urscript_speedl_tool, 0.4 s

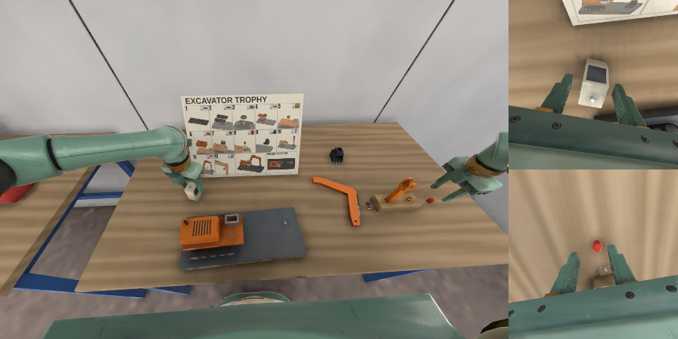R 641 499 304, 0 100 0, 8 0 -100, 42. L -217 500 326, 0 100 0, 96 0 -28, 59. Base. Camera 555, 0 78 63, 100 0 0

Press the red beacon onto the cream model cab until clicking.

speedl(in_tool([0.000, 0.000, 0.000, 0.00, 0.00, 0.00]), a=5) # right
rq_move(158) # right
speedl(in_tool([0.000, 0.001, 0.018, 0.00, 0.00, 0.00]), a=5) # left
rq_move(119) # left
set_base([0.000, 0.000, 0.000])
